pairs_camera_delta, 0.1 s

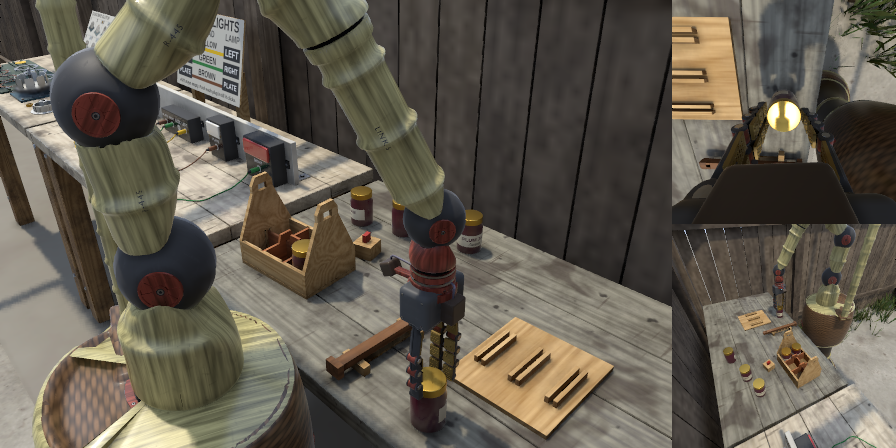R 145 234 938, 5 87 48, -70 38 -60, 53. Camera 767, -5 -87 -49

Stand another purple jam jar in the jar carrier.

position x=+0 y=+0 z=+1 rotation rx=+0.1 ry=+0.1 rz=-0.2 grip=-9
